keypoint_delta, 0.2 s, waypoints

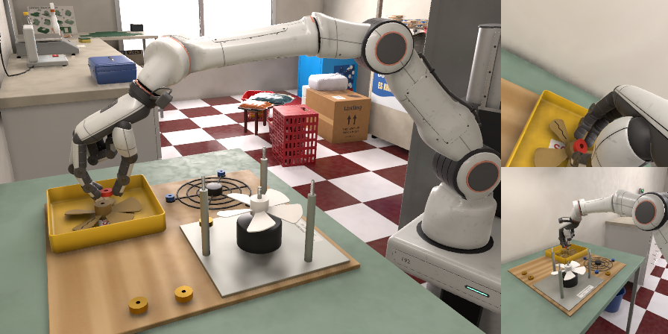R -289 372 813, -5 100 0, -98 -4 -17, 19, tips 22 47 176, 33 88 178, 8 87 178, -14 59 83, -30 58 75. Base. Camera 1272, 0 37 93, 100 0 0

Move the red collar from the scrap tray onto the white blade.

R539478485483498494515500500t500504499i500500500m500496498r499500501l500499502 B500500500
